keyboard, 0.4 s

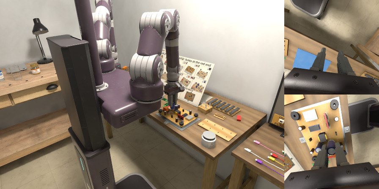R 152 577 956, 1 100 -1, -83 0 -56, 23. L -219 521 1230, 0 100 -1, -82 1 58, 34. Base. Camera 678, -2 47 88, 100 5 0

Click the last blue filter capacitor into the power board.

R> a2 f21 w3 q1 x23
